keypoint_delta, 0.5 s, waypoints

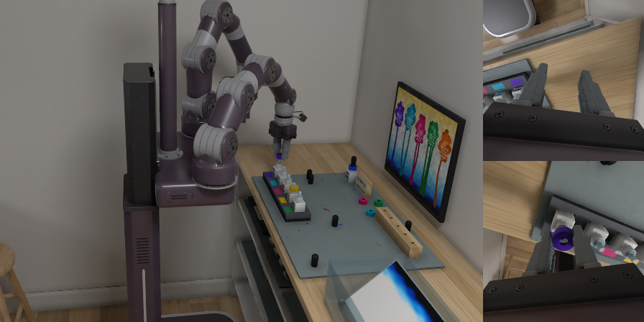R 178 779 1883, 0 100 0, 68 0 -73, 30. L 39 694 2038, 0 100 0, 28 0 96, 46. Base. Camera 898, 2 40 92, 100 -4 0

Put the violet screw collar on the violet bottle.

R499524499522501479481501523 L500500500 B500500500
